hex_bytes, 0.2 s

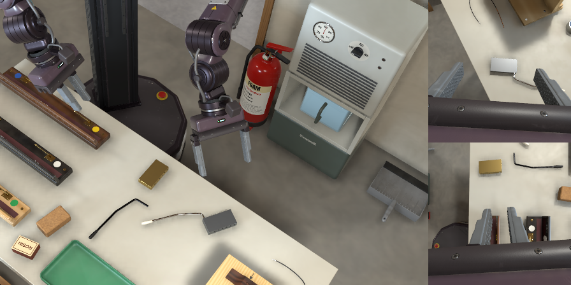R -194 981 774, 46 86 -19, -50 8 -86, 22. L 137 1029 661, 25 77 -58, -92 0 -39, 100. Camera 1208, 9 82 57, 99 -11 0

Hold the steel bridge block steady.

8898208318AE8FA690CDE89C8998EC7FD8CC7F9174
